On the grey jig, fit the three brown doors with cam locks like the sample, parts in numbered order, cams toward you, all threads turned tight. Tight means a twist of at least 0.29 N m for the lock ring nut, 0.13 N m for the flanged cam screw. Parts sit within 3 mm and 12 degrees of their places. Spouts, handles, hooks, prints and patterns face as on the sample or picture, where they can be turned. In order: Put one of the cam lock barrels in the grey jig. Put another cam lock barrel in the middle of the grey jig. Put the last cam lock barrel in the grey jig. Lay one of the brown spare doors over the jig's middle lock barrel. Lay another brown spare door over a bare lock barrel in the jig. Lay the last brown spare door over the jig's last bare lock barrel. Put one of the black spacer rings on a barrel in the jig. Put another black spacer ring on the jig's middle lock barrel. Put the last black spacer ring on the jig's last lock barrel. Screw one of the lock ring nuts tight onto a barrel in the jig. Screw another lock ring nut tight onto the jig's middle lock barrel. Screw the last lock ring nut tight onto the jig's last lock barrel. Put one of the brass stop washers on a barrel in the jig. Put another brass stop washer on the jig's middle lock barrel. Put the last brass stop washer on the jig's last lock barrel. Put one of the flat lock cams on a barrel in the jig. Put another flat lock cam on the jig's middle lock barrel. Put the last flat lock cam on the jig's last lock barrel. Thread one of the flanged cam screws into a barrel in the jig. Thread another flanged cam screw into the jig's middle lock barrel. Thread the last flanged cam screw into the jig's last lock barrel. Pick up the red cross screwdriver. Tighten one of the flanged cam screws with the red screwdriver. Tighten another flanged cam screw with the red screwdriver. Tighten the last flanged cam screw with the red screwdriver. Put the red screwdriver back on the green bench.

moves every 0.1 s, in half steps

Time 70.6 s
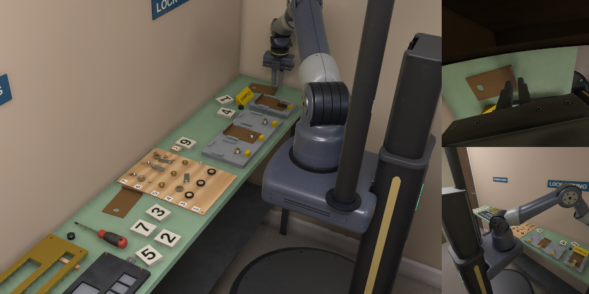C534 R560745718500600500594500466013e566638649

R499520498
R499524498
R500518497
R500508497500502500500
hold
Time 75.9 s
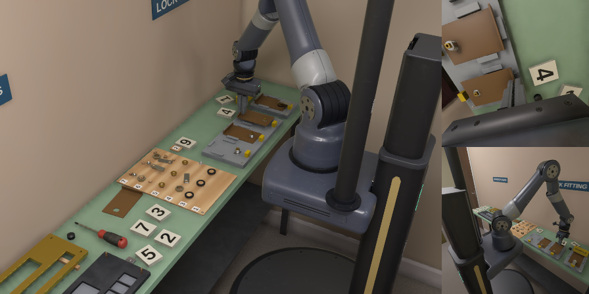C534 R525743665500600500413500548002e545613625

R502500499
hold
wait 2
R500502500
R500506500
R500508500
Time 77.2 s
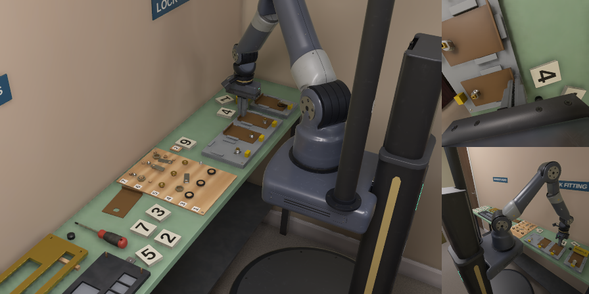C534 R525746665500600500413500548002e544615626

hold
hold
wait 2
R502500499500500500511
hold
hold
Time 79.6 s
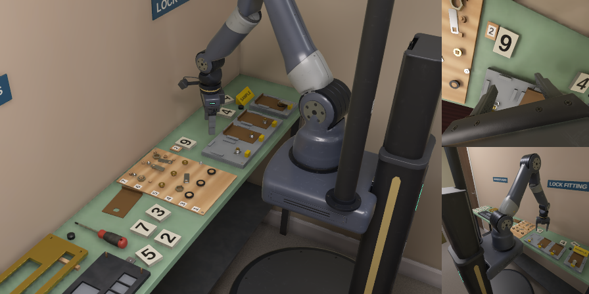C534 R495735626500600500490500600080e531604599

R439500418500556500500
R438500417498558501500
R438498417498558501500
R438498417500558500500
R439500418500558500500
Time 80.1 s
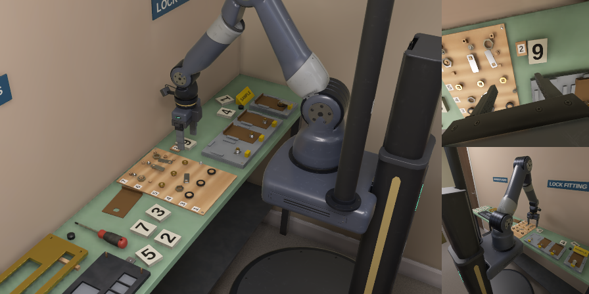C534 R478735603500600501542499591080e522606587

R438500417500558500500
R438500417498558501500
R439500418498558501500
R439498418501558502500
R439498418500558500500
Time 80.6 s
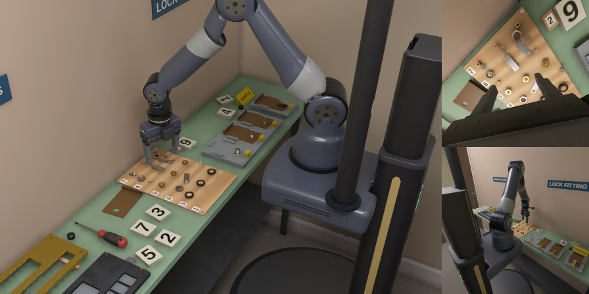C534 R461735580500600501583499556080e513610574

R439498418498558501500
R439500418498556501500
R439500418501556502500
R440502420501558502500
R446512425500558500500
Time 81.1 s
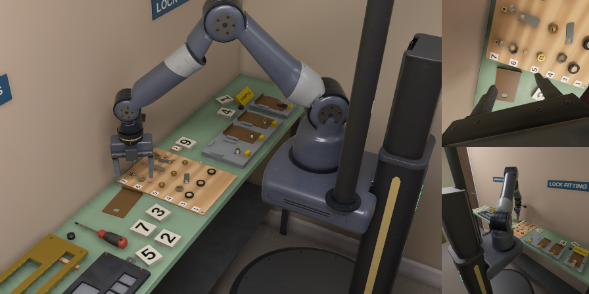C534 R443735557500600501600500505080e505619562

R452522433498554501500
R462534451498548501500
R476542470501540502500
R489538485501530502500
R498528494498518501500
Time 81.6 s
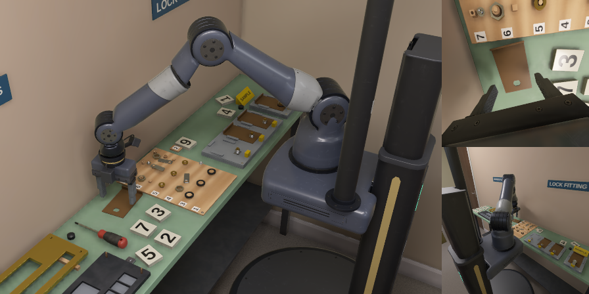C534 R434744545501600501594500465080e497630555

R501514502498508501500
hold
hold
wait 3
R504498502
hold
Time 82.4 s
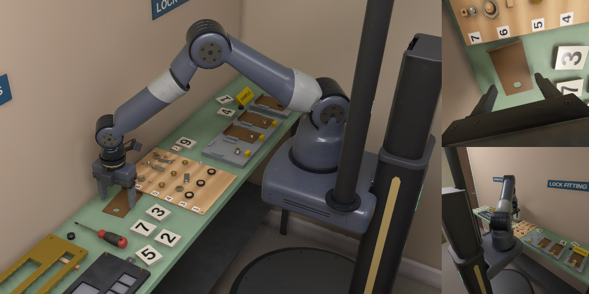C534 R434746545500600500592500462080e497631555

hold
hold
R503500500
R503504500
R501508502
R501508502
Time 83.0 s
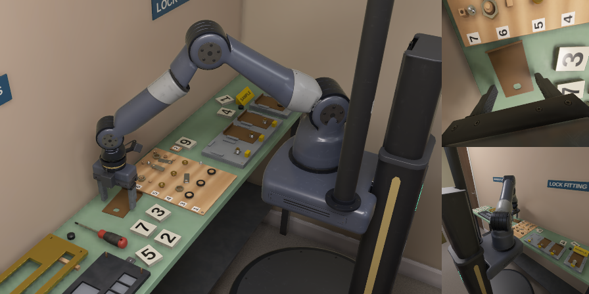C534 R435748546500600500592500462080e496632555

R501508502
R503508500
R503508500
R503508500
R501508502
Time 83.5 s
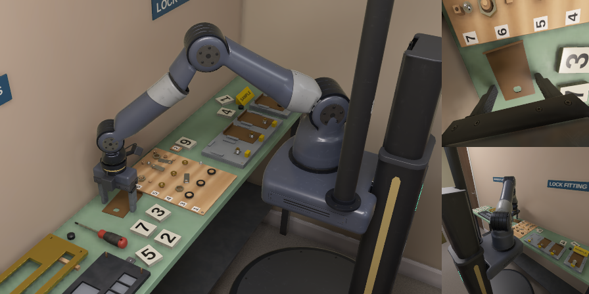C534 R435750546500600500592500462080e495633555

R501508502
R503506500
R503498500
hold
hold
hold
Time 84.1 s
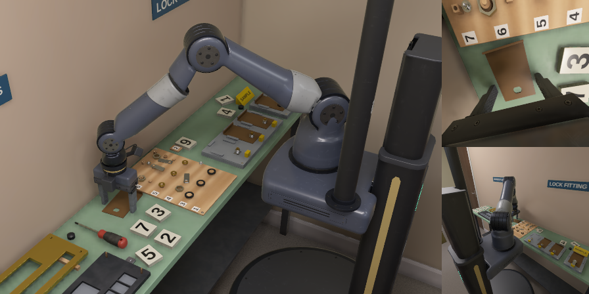C534 R435751546500600500592500462080e495634555

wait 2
R501498502500500500460
R501498502500500500460
R503498500500500500460
R503498500500500500460
R503498500500500500490
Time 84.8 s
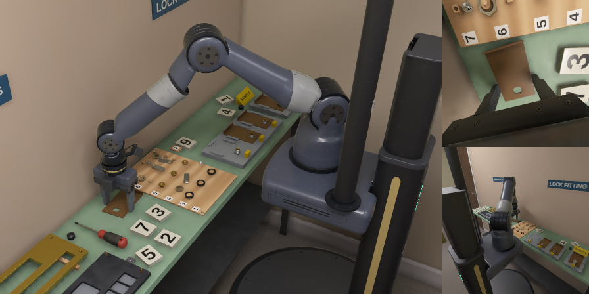C534 R435751546500600500592500462067e495634555

R502498499500500500490
R502498499500500500490
hold
R501498502
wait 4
R503484500
R503468500
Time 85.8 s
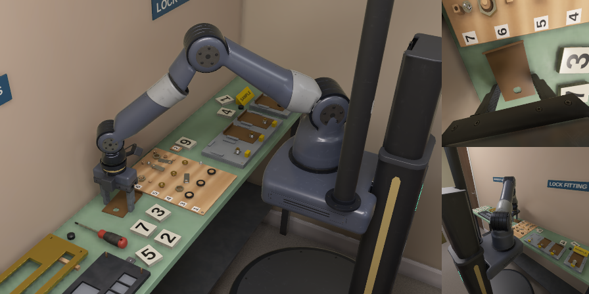C534 R435750546500600500592500462067e496633555

R503452500
R505444504500498500500
R521442515500486500500
R539448531500472500500
R562466549500464500500
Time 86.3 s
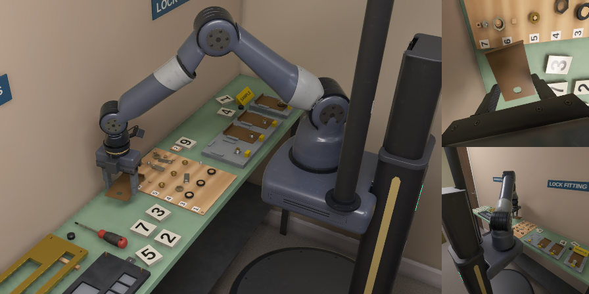C534 R439736549500600500596500472067e502622557

R578484564500464500500
R586494568500464500500
R586496568500464500500
R589498569499464498500
R586498568499464498500
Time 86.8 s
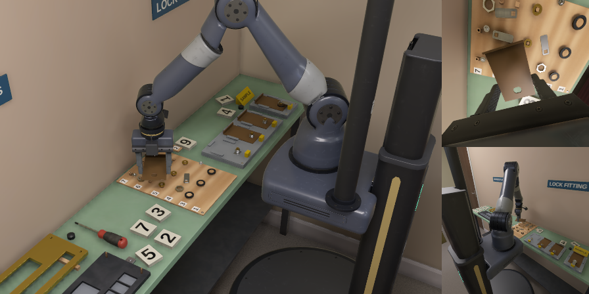C534 R461735567500600499600500506067e513610567

R587498570502462499500
R587498570502462499500
R587498570500464500500
R586498568500464500500
R587498570500464500500
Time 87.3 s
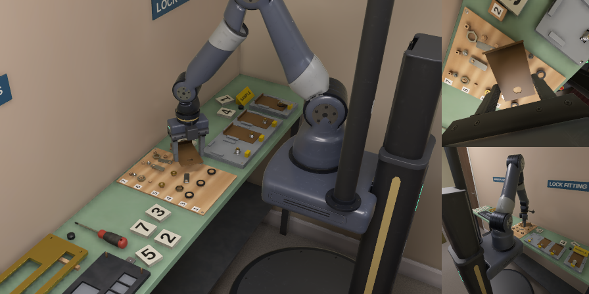C534 R484734586500600500592500539067e524602578

R586498568500464500500
R585500567502464499500
R585500567502464499500
R582504566500462500500
R572510559500464500500
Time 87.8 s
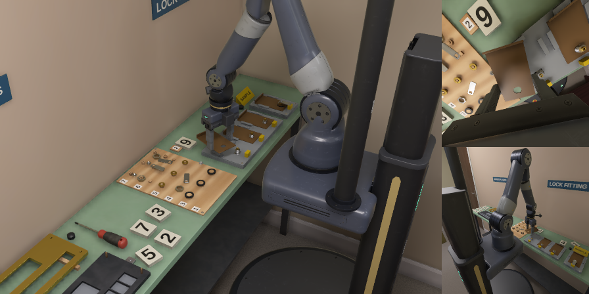C534 R507735604500600499573501568067e535598589

R556522546502464499500
R538532532502464499500
R519534516500468500500
R506528505500476500500
R500514500500488500500
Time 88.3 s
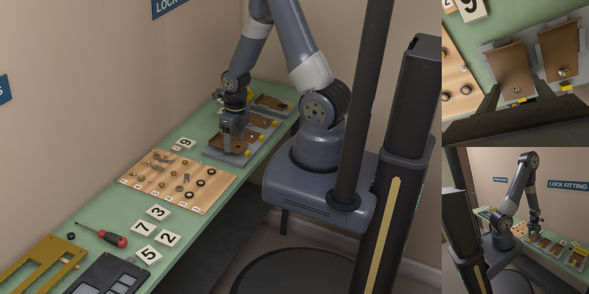C534 R516743611500600500550500587067e533602598

R500504500
hold
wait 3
R499500498
hold
hold
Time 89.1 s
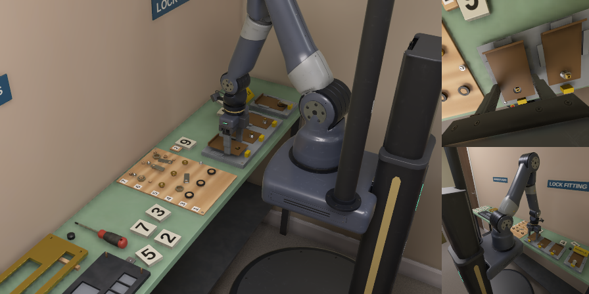C534 R516743611500600500549500587067e532603599

hold
R500502500
R500506500501498502500
R500508500
R503508500
R503508500
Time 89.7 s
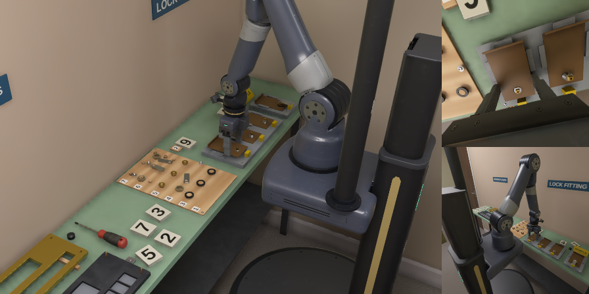C534 R515745611500600500548500588067e531604600

R502508499
R500508500
R500508500
R500506500
hold
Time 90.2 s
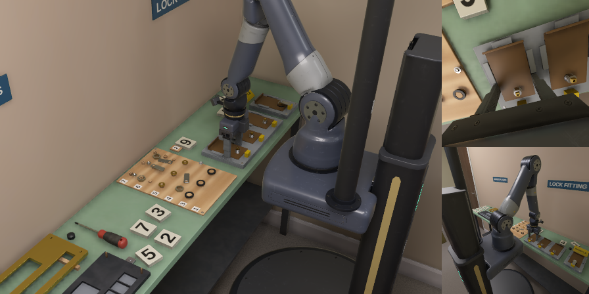C534 R515747611499600501548500588067e529606601

hold
R500498500500500500500
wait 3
R503500500500500500510
hold
hold
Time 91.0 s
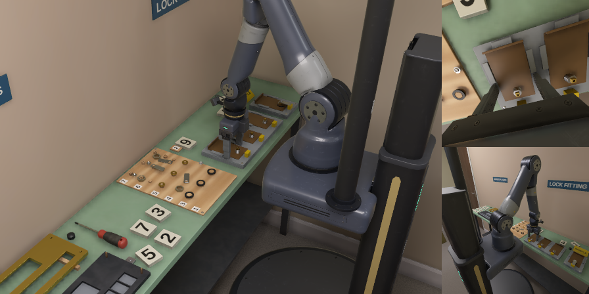C534 R516747611500600501548500588077e529606601

hold
hold
hold
R500488500
R499474498
R495466489499500498500
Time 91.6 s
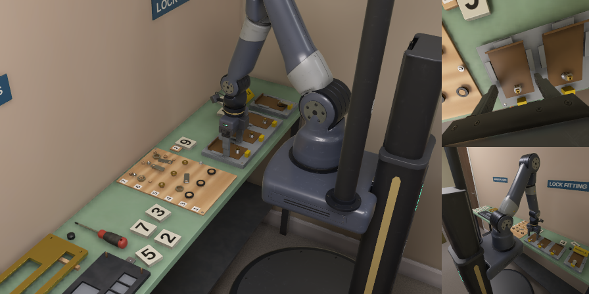C534 R515743611500600501548500588077e531604599

R488464477499500498460
R477474458
R464486437
R454496422
R449498411
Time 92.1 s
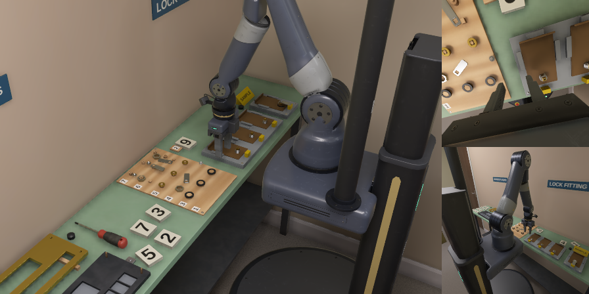C534 R506739595501600501548499588041e531600587

R447500410
R447500410
R446500408
R447500410
R447502413
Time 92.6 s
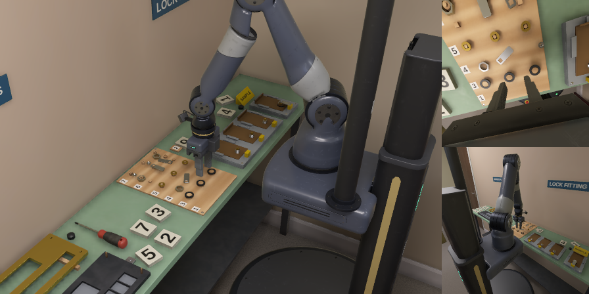C534 R492739570501600501548499588037e524602571

R452504419
R462510434
R469516446
R481520467
R492522486
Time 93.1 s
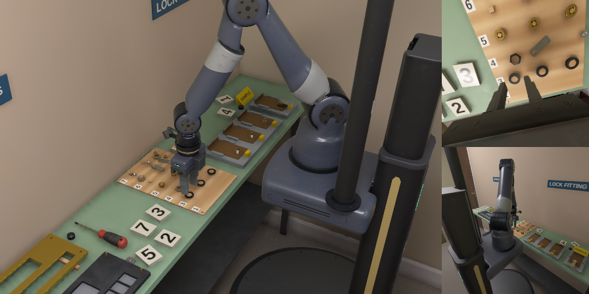C534 R483743556501600500548500588037e518606560

R498514497
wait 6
R501498502
hold
hold
R503508500
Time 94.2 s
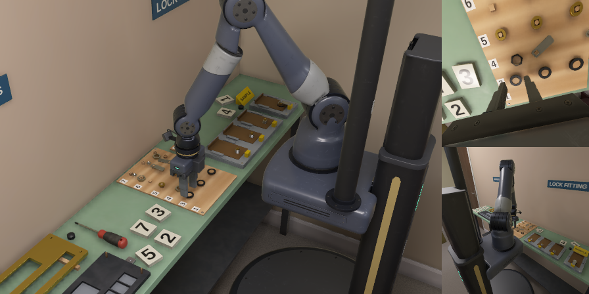C534 R483744556500600500548500588037e516608560

R504516502
R504518502
R501512502
R500506500
hold
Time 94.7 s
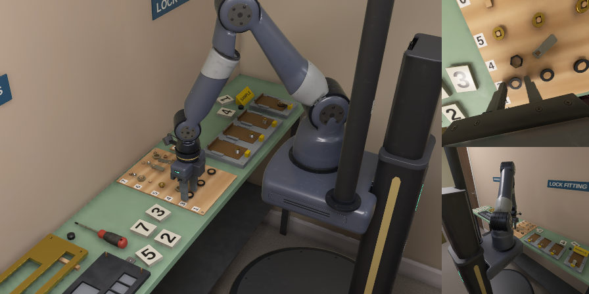C534 R483748556500600500548500588037e513610560

R503500500
R503498500500502500462
hold
R501498502
hold
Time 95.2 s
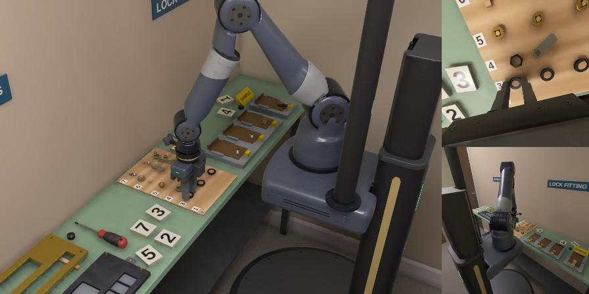C534 R483748556500600500549500587025e513610560

hold
hold
R501486502
R502472503
R511464512
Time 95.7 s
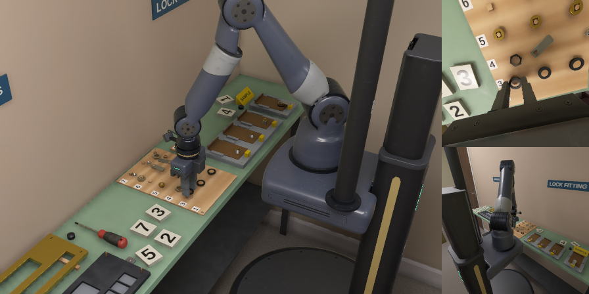C534 R483744556500600500549500587025e515608560

R520464528
R533470545
R543482563
R552490576
R557496582
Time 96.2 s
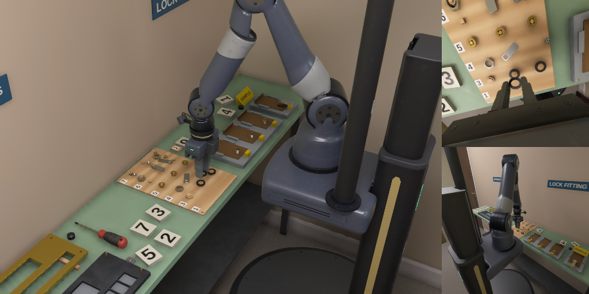C534 R494739572500600499549501587025e524602569

R559498586
R559500586
R560500587
R559500586
R556500581
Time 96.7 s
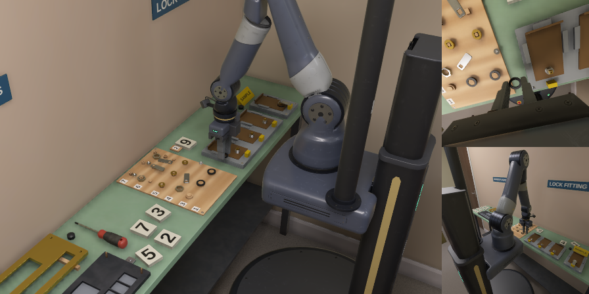C534 R509739595500600499549500587025e531599584

R551500574
R542502566
R535506551
R523510535
R514512519500500500500
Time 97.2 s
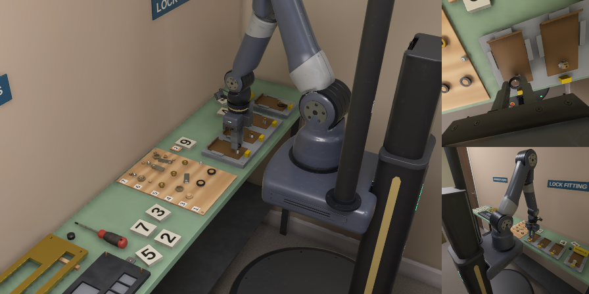C534 R519740609500600500549500587025e536600595

R507508510
hold
R500500500
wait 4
R500500500
hold
hold
R502500499
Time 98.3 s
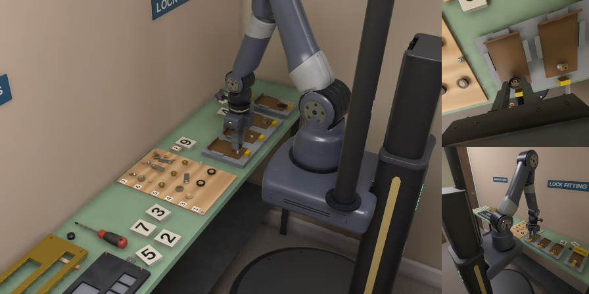C534 R519741609500600500549500587025e535601597

R502504499
R500508500
R500510500
R500510500
R502510499
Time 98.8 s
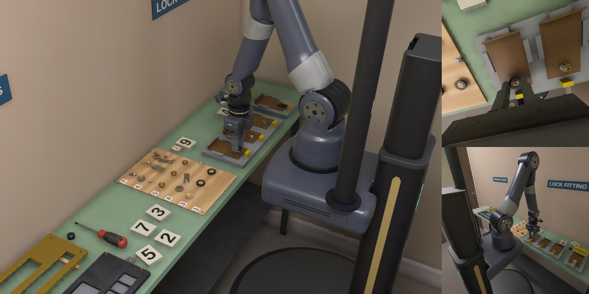C534 R519743609500600500549500587025e533602598

R500510500
R501510502
R501510502
R502510499
R502510499
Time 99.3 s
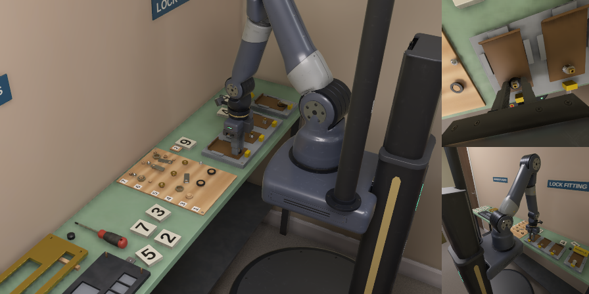C534 R519746609500600500549500587025e531605600

hold
R500500500
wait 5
R501500502500500500510
hold
hold
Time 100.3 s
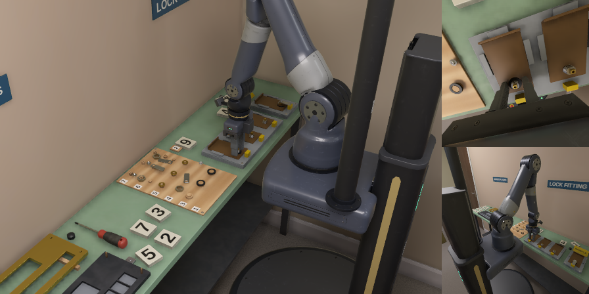C534 R519747609500600500549500587034e530605601

hold
R502498499
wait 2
R500488500
R499474498
R496466491
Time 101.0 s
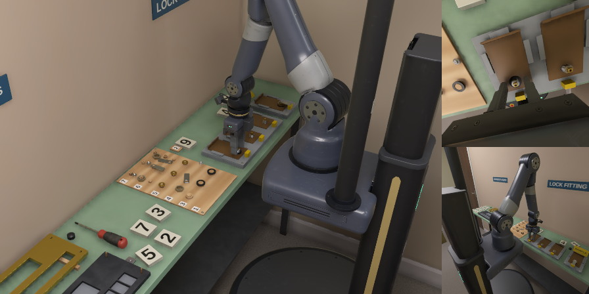C534 R519744609500600500549500587035e533602599

R488468479500500500503
R472478461
R460490445
R452496433
R446498425
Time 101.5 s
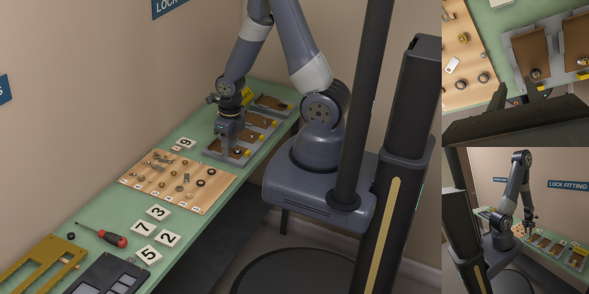C534 R510739597501600500549500587038e532599587

R444500422
R444500422
R447502427
R451506432
R461512442
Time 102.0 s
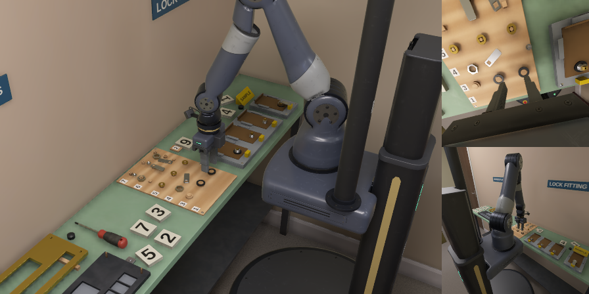C534 R496739577501600500549500587038e524601573

R468516456
R481520474
R492520489
hold
hold
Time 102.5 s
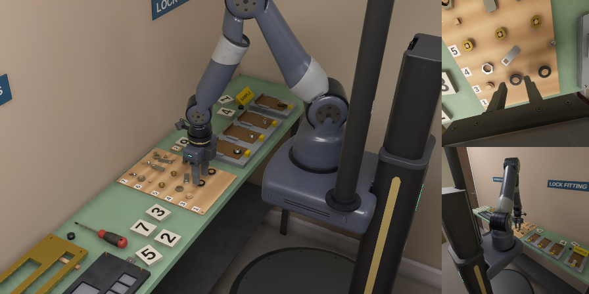C534 R491744570500600500549500587038e518605569

R501500502
hold
hold
R503508500
R503516500
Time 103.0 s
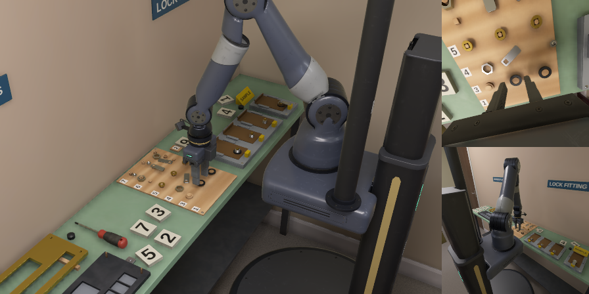C534 R491745570500600500549500587038e518606569

R501516502
R501512502
R501508502501500502500
hold
hold
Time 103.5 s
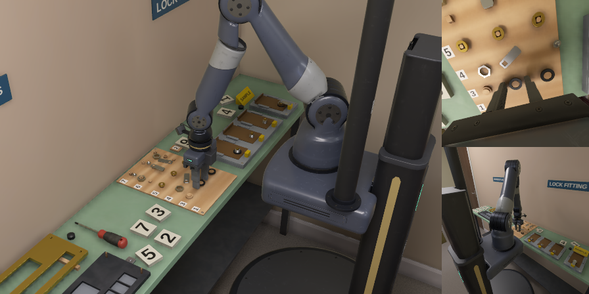C534 R491748570500600500549500587038e515608569

hold
R502498499500500500462
hold
hold
hold
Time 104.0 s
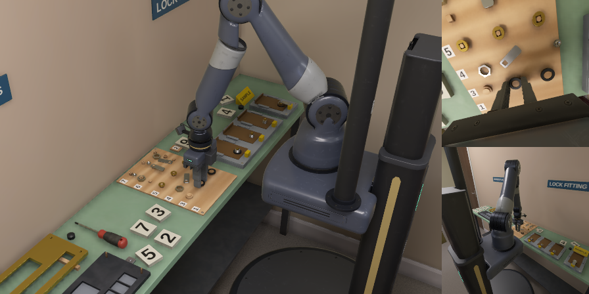C534 R491748570500600500549500587025e515608569

hold
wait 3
R501486502
R502472503
R509464513
R519464526
